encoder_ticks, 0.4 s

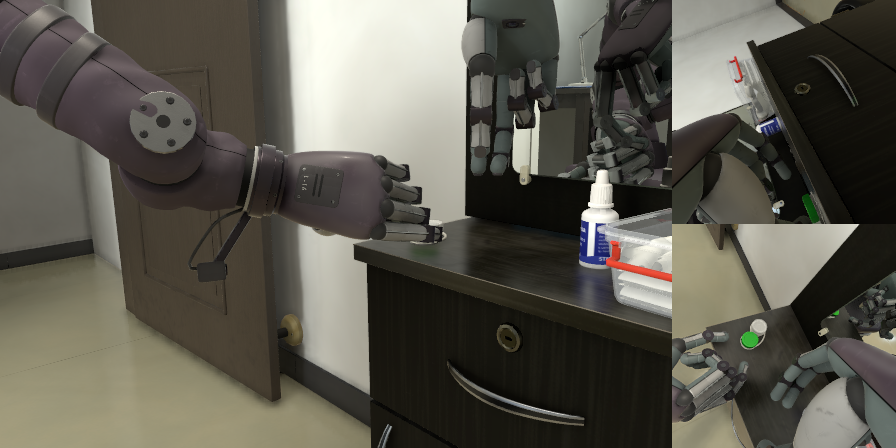R joints 52 43 68 67 -58 81 -6, 615 -491 731, -37 -8 -93, 91 19 -38, 40, tips 15 14 140, 24 69 141, 6 70 141, -9 33 70, -22 32 63. L joints -58 70 -8 72 23 -23 -101, 645 -397 646, 94 -13 -32, 14 99 0, 24, tips 15 -13 140, 15 -70 140, 6 -35 80, -9 -32 70, -23 -31 63. Torso joints 181. Camera 92 -680 789, 81 54 -21, 55 -84 -4
2637,2535,2825,2809,1391,2966,1977,40,15,14,140,24,69,141,6,70,141,-9,33,70,-22,32,63,1390,2842,1955,2872,2307,1788,894,24,15,-13,140,15,-70,140,6,-35,80,-9,-32,70,-23,-31,63,181

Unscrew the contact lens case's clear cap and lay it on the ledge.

2636,2536,2824,2807,1390,2968,1977,41,14,14,140,24,69,141,6,70,141,-9,33,70,-22,32,63,1364,2877,1912,2826,2372,1793,877,24,15,-13,140,15,-71,140,6,-35,80,-9,-32,69,-23,-31,63,181
